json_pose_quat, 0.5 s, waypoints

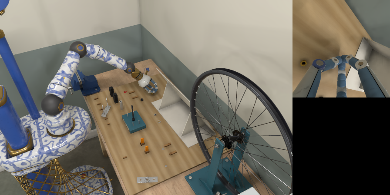R 695 90 46, 58 -22 -78, 7 -95 31, 0, tips 0 -5 145, 6 3 147, -4 4 147. Base. Camera 127 -1099 1140, 29 69 -66, 90 -42 -4
{"arm": {"position": [0.695, 0.090, 0.046], "rotation": [0.141, 0.941, 0.083, 0.296], "gripper": 0.000, "thumb": [0.000, -0.005, 0.145], "index": [0.006, 0.003, 0.147], "middle": [-0.004, 0.004, 0.147]}, "base": [0.000, 0.000, 0.000]}

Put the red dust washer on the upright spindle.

{"arm": {"position": [0.694, 0.090, 0.046], "thumb": [0.000, -0.007, 0.145], "index": [0.001, 0.001, 0.144], "middle": [-0.001, 0.002, 0.145]}}
